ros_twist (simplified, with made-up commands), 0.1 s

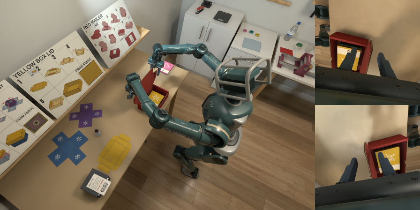R 589 -118 987, 1 6 -100, -100 4 -1, 50. L 586 158 984, -1 -7 -100, 100 1 -1, 50. Base. Camera 172 724 1957, 22 -51 -83, -88 -48 6

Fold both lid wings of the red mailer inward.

right_twist: {linear: {x: 0.000, y: 0.000, z: 0.000}, angular: {x: 0.00, y: 0.00, z: 0.00}}
right_gripper: {position: 0.011}
left_twist: {linear: {x: -0.003, y: 0.003, z: 0.000}, angular: {x: 0.00, y: 0.00, z: 0.00}}
left_gripper: {position: 0.010}
cmd_vel: {linear: {x: 0.000, y: 0.000}, angular: {z: 0.00}}
